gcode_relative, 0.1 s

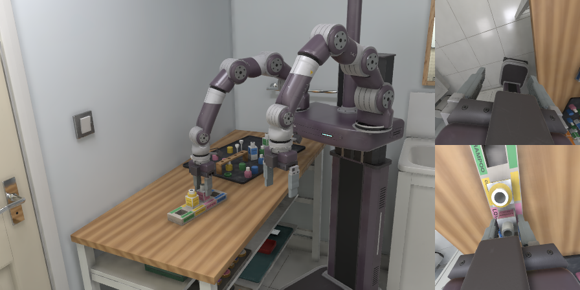R 514 -224 68, 1 1 -100, 25 -97 -1, 44. L 482 172 212, 0 0 -100, 0 -100 0, 94. Base. Camera 1270 996 742, -53 -78 -32, -81 58 -5

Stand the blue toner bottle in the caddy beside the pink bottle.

T1 G91 G1 X-0.1 Y0.0 Z3.5
